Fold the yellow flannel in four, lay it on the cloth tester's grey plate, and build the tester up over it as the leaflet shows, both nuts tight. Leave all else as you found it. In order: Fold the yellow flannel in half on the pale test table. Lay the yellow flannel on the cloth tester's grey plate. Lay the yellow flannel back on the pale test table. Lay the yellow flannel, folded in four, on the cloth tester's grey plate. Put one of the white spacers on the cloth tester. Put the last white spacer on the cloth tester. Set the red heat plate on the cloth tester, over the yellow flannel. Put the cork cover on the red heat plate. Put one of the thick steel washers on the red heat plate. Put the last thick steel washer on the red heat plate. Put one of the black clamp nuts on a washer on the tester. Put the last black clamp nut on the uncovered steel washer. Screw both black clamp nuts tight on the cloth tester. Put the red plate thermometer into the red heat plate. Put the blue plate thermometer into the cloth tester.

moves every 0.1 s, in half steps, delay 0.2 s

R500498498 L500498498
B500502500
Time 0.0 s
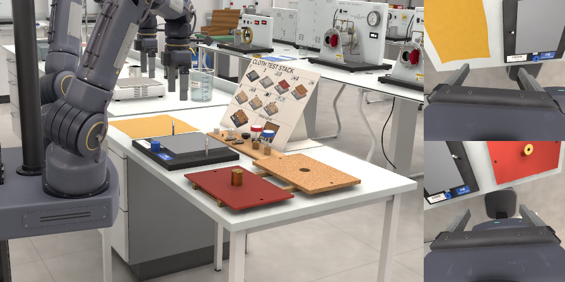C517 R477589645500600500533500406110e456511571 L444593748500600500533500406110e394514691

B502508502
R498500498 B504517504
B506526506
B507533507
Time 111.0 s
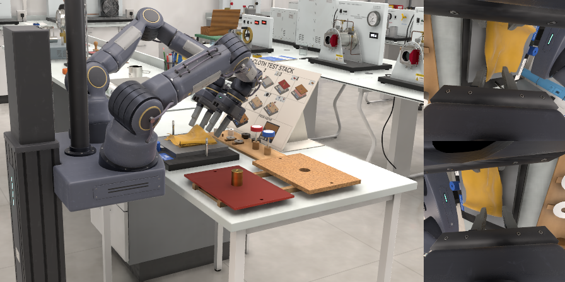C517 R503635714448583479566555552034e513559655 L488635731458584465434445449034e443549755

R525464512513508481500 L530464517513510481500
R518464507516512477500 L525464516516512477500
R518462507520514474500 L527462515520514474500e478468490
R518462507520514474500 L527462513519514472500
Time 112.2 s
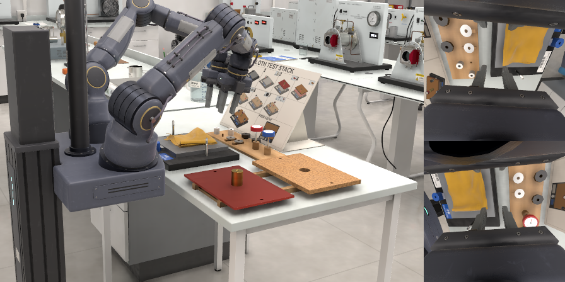C517 R513619720477597507587517547034e508538643 L502619740484598491413482453034e437537749

R510498476500500500540 L498498502502492500500
R520498452500500498540 L499496508502484498500
R531496425499500496540 L503494514504474497500
R541496405499500494540 L502492522506466499500
R546496396499498494540 L502492524506464499500
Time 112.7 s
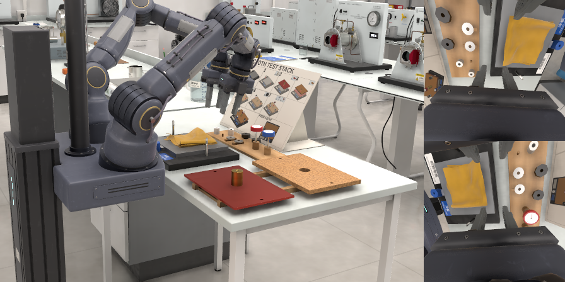C517 R516619715478597507587517547042e509537639 L503619741486599491416483448034e437536749

R546496396497498496529 L504496524506464497500
R545494394497500496500 L502500524506464497500
R544496396497500494500 L502504524506464497500
R546496396499498494500 L502506524506464497500
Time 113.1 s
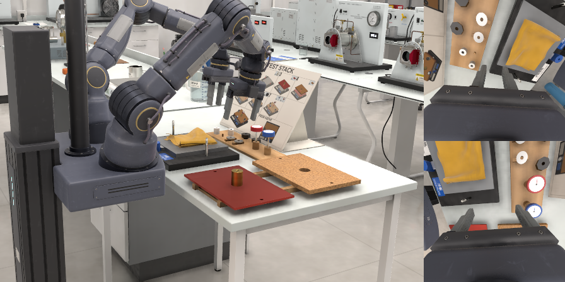C517 R525618694481598506587514547099e510530623 L504618746489599492432486428034e435535749

R546496398499498494500 L502508524506464497500
R546496396497500494500 L503510526506462497500
R546496396497500494500 L503510526506462497500
R544496398 L502510524504464497500
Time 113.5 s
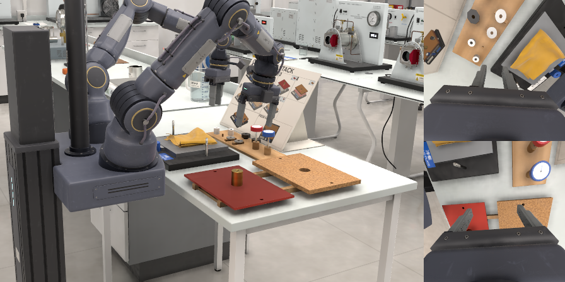C517 R535618672485599505587511548100e508525608 L504620751493600493454491412034e435534748

R544496398499498494500 L502510524504464497500
R544496398497498494500 L502510524506464497500
R546494396497500494500 L502510524506464497500
R546494396499500494500 L502510524506464497500
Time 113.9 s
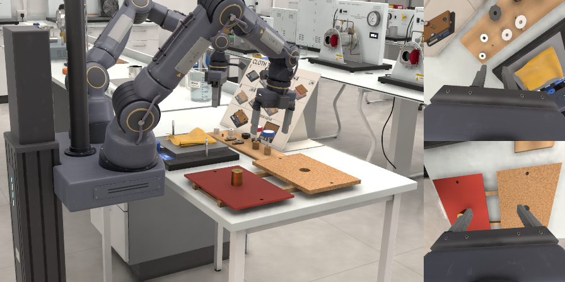C517 R545617650489599504587508548100e504523596 L505622757497600495481494402034e435534748

R544496398499500494500 L502516524506466499500
R546496398497500494500 L502542520504472499500
R546496398497498494500 L501568514504480497500e520530519
R545496400499498494500 L499568508502490498500
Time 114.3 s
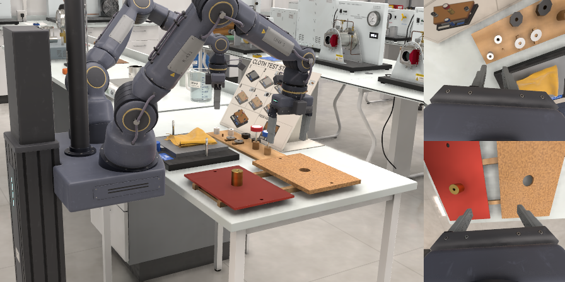C517 R555616627493600503587505548100e500522588 L506625763499600499507499400034e436535748

R544494396499500494500 L498552502
R543496401497500494500 L498526498
R541496403497500494500
R534496420
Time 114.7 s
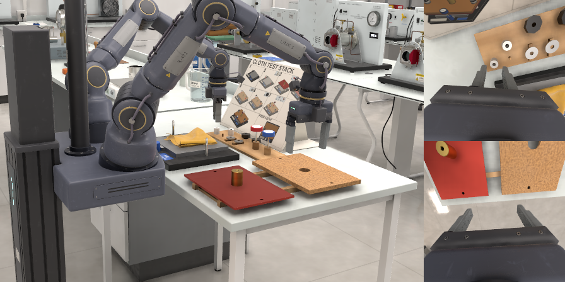C517 R565616605497600501587502549100e500522582 L507638765500600500517500401034e440540751

R522496445499500496500
R510498476 L498498500
R502498491
R498498500
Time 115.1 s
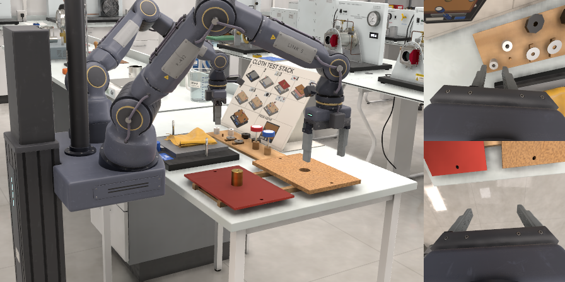C517 R572615588499600500587500549100e501525578 L507640764501600500517500401034e440541751

hold
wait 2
R498498502
R497498505 L496498503
hold
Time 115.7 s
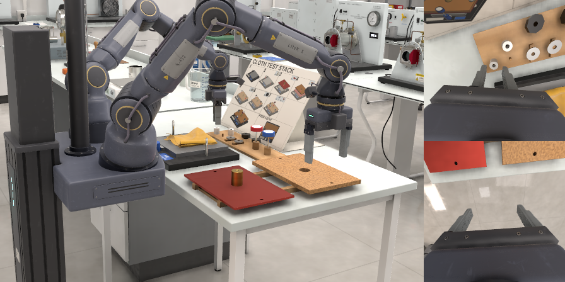C517 R573615587500600500587500549100e501525578 L507640765501600500517500401034e440541751

L498500500500498500500
hold
hold
L498512500
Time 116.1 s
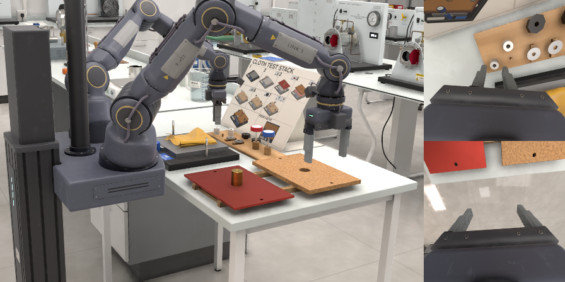C517 R573615588500600500587500549100e501525578 L507640765500600500517500402034e440541751

L498526500502502500500
L498530498
L498526498
L498514500500500500500
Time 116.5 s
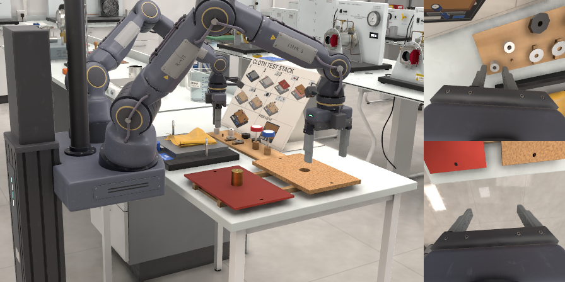C517 R573615588500600500587500549100e501525578 L507643765500600500517500401034e441542752

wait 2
L498498500500500500479
hold
L498500498
L498500498
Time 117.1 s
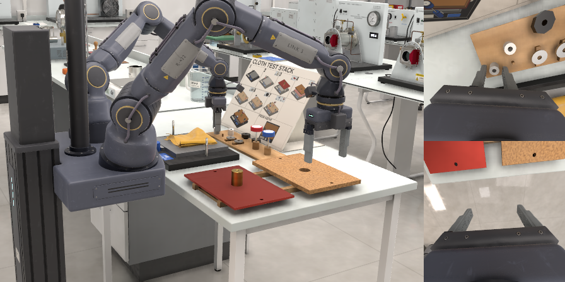C517 R573615588500600500587500549100e501525578 L507646765500600500517500401034e442544752

hold
hold
L498494500
L498474500500500500492
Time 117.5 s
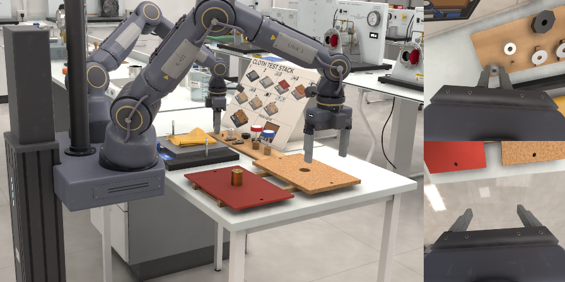C517 R573615588500600500587500549100e501525578 L507646765500600500517500401020e442544752

L500446500
L498416498
L493398495
L470408481500492500500
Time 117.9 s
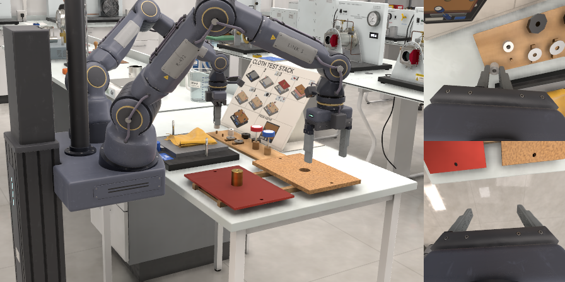C517 R573615588500600500587500549100e501525578 L507638765500600500517500401019e441541751

L442428464500486500500
L422460451500480500500
L410488443498476500500
L403500439498476500500e431458470
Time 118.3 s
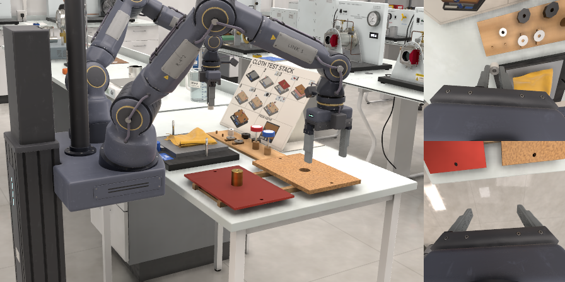C517 R573615588500600500587500549100e501525578 L498620759501600501524501403019e431529746

L403500439498476500500
L403504439498476500500
L411510445500478502500
L438524463500484502500
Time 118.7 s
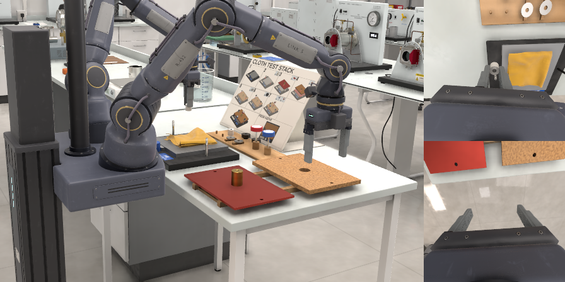C517 R573615588500600500587500549100e501525578 L478620747501600500541500409019e415518738

L472536483
L491528496498498500500
hold
hold
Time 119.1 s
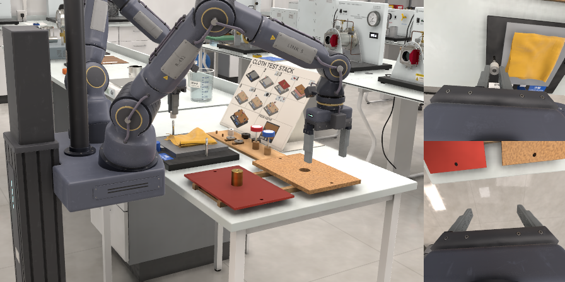C517 R573615588500600500587500549100e501525578 L468626740500600500549500413019e409515734

hold
hold
L500500500
L500504500
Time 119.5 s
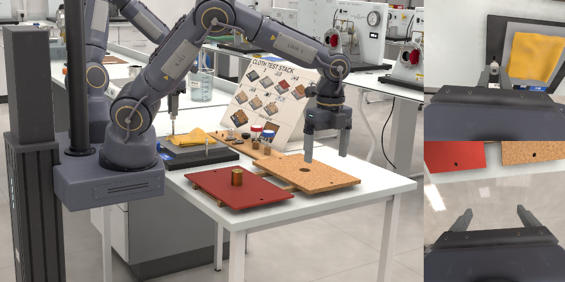C517 R573615588500600500587500549100e501525578 L467626740500600500550500413019e409515734

L498508502
L498510502
L498508500
L498508500
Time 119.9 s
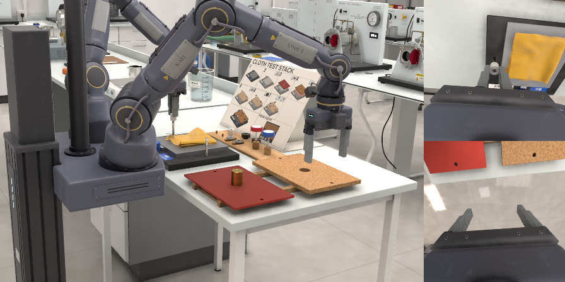C517 R573615588500600500587500549100e501525578 L468628740500600500549500413019e410516735

L498508500
L498510500
L498510500
L498510500
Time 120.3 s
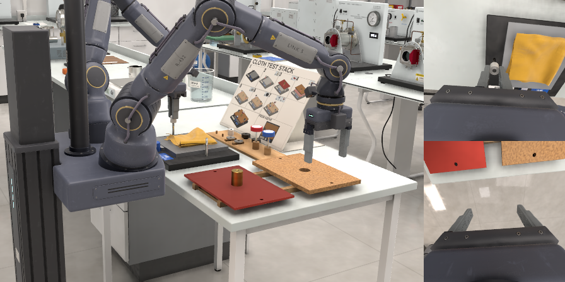C517 R573615588500600500587500549100e501525578 L468630740500600500549500413019e411516736

L498508500
L498508498
L498508498
L498508500
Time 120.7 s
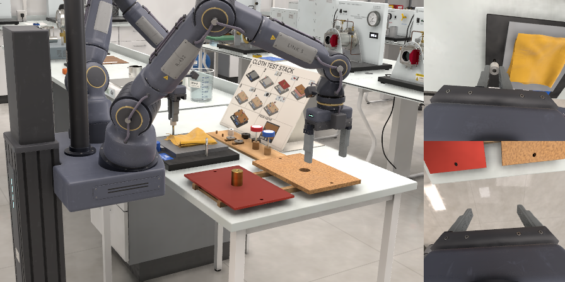C517 R573615588500600500587500549100e501525578 L468632740500600500549500413019e413517737

L498508500
L498506500
hold
hold
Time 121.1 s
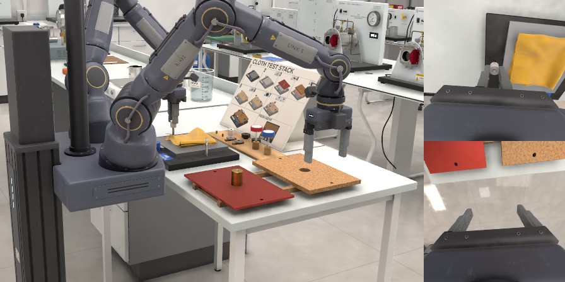C517 R573615588500600500587500549100e501525578 L468634740500600500549500413019e414518737

hold
L498510500
L498524500
L500534500
L500534500
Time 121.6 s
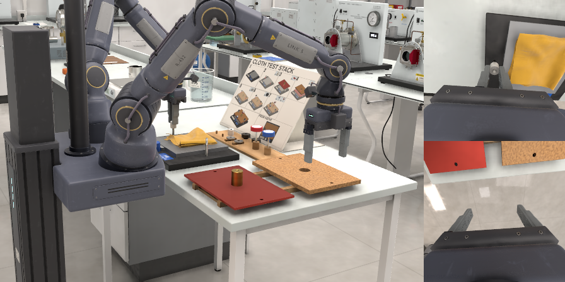C517 R573615588500600500587500549100e501525578 L468635740500600500549500413019e415518738

L500526500
L498516500500500500510
hold
hold
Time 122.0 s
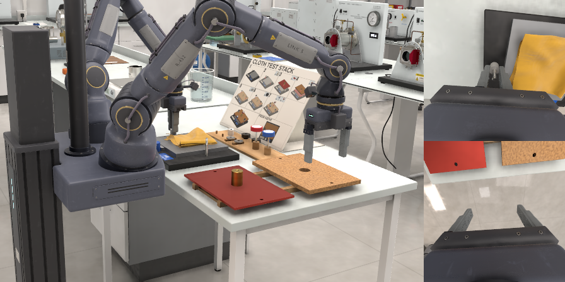C517 R573615588500600500587500549100e501525578 L468642740500600500549500413019e420521740

hold
hold
hold
L498496500
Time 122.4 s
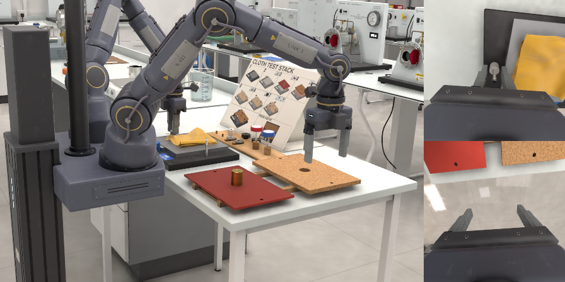C517 R573615588500600500587500549100e501525578 L468643740500600500550500413029e421521741

L498476500
L500450500500500498506
L509422502
L522410510500500500500
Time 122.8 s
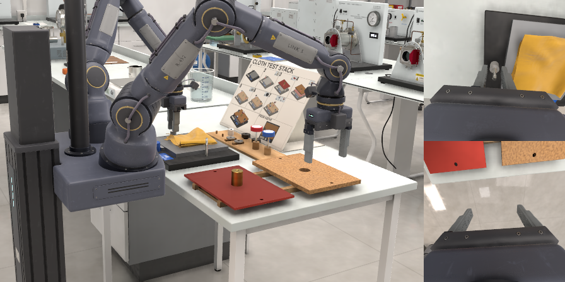C517 R573615588500600500587500549100e501525578 L468639740500600500550500413029e419521740

L555434522
L583470533
L599492541e568540536
L603498542
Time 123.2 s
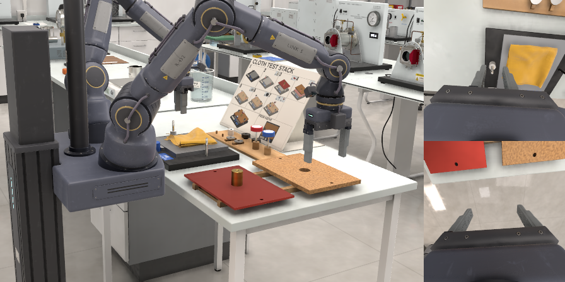C517 R572615588500600500587500549100e501525578 L476624744500600500549500413035e413517736

L604498544
L599498543
R498498498 L601502542
L597510539
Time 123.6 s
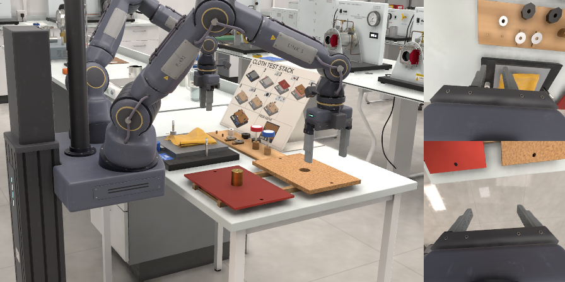C517 R573615588500600500587500549100e501525578 L499623753500600500549500413035e429526742

L577538532
L551566523
L523570512
L505554505
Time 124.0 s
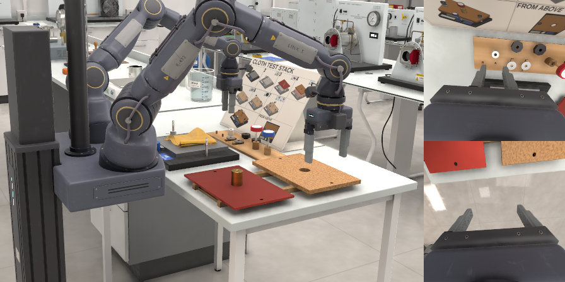C517 R573615588500600500587500549100e501525578 L518629760499600500549500413035e446539745

L498528500
hold
hold
hold
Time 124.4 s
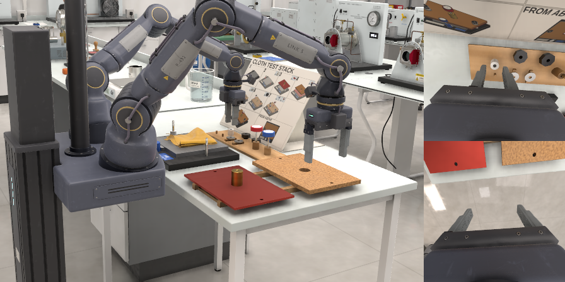C517 R573615588500600500587500549100e501525578 L520639761500600500549500413035e451545747

L498514498
L496530499
L496534499
L498526498
L498514498
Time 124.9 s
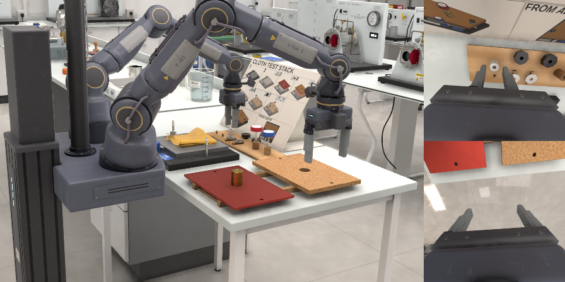C517 R573615588500600500587500549100e501525578 L520642761500600500549500413035e452547747

hold
hold
L498498500500500498477
hold
hold
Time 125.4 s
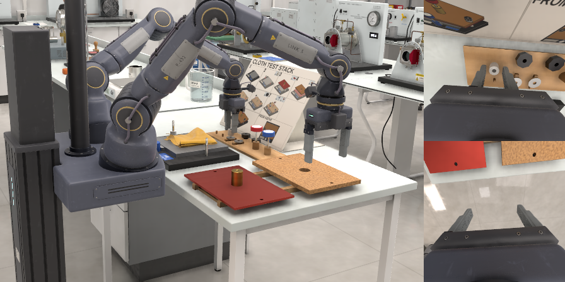C517 R573615588500600500587500549100e501525578 L520646760500600500549500413035e453548747

hold
hold
hold
hold
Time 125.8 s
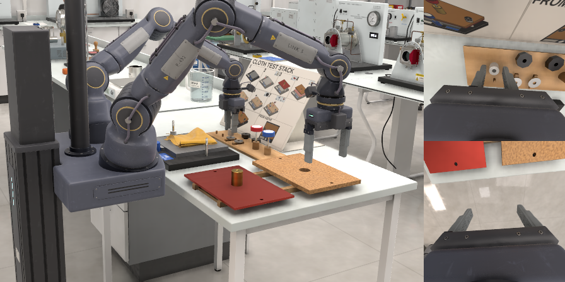C517 R573615588500600500587500549100e501525578 L520646760501600500549499413031e452548747

hold
L498496500
L498476500500500500492
L498450500e487482498
L498420500e481470495
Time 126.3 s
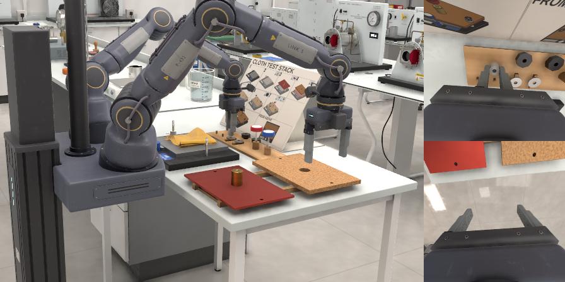C517 R573615588500600500587500549100e501525578 L520646761501600500549500413020e452548747

L495404497e477462488
L489406476e476454480
L483420450e475452474
L476452423e476454472
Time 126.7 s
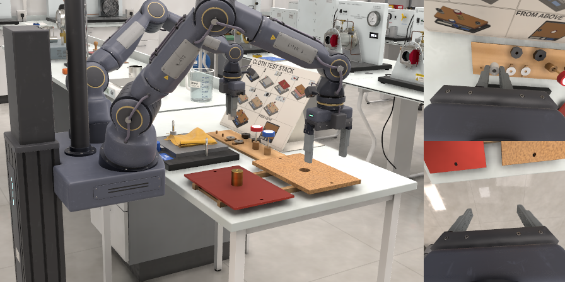C517 R573615588500600500587500549100e501525578 L520628760501600500549499413020e448542746

L470482404e480460471
L469498400e485466472
L469500398
L469500396
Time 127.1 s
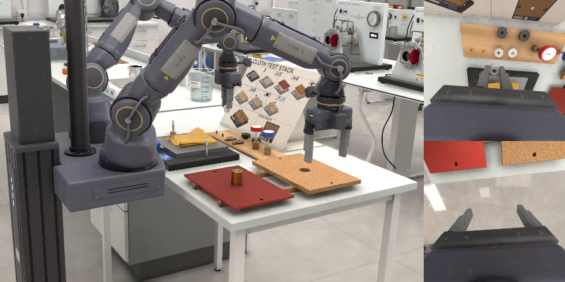C517 R573615588500600500587500549100e501525578 L514620742501600500549500413020e442531740

L467500396
L467500396
L467500398
L469498396
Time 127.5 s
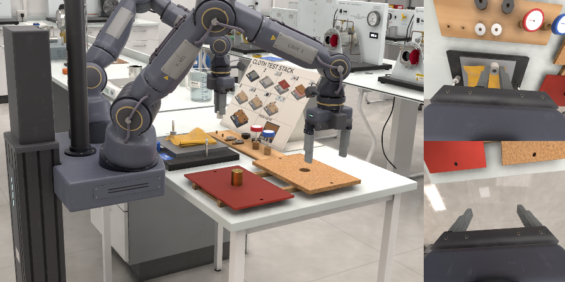C517 R573615588500600500587500549100e501525578 L508620720501600500549500413020e439524733

L469500396
L469504398
L471512410
L479526443
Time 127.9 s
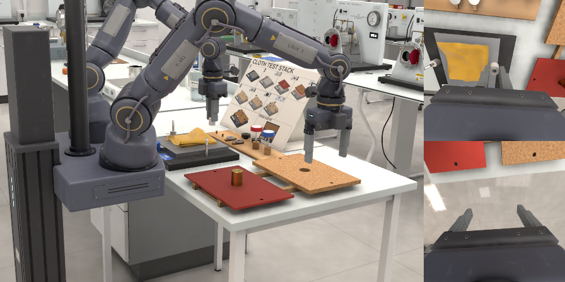C517 R573615588500600500587500549100e501525578 L501621698501600500549500413020e440520725

L490534477e526512495
L497522496e517512505
L498508500500500500500
hold
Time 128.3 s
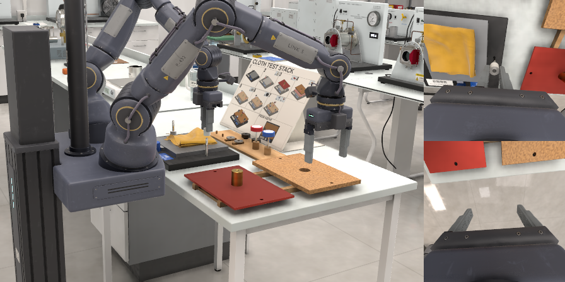C517 R573615588500600500587500549100e501525578 L498626687500600500549500413020e444520720

hold
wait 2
L496498503
hold
hold
